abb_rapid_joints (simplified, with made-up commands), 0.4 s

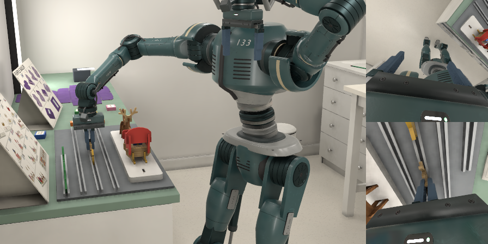R joints 84 75 -110 95 -94 65 -45, 407 -440 42, -1 0 -100, 92 -40 -1, 6. L joints 135 49 -82 126 -40 104 -95, 237 166 431, 0 0 -100, 0 -100 0, 110. Torso joints 479. Base. Camera 1205 1122 620, -60 -75 -27, -78 62 -1
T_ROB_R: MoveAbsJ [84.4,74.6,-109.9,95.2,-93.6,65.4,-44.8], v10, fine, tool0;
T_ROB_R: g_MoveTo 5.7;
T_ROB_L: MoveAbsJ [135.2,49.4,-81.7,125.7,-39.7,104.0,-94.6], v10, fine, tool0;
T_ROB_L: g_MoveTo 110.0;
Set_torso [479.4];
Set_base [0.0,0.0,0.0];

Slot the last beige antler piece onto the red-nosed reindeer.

T_ROB_R: MoveAbsJ [89.2,82.2,-106.2,102.6,-93.5,73.6,-36.7], v150, fine, tool0;
T_ROB_R: g_MoveTo 0.0;
T_ROB_L: MoveAbsJ [135.3,49.3,-81.7,125.8,-39.6,104.0,-94.5], v10, fine, tool0;
Set_base [-0.1,-0.1,0.0];
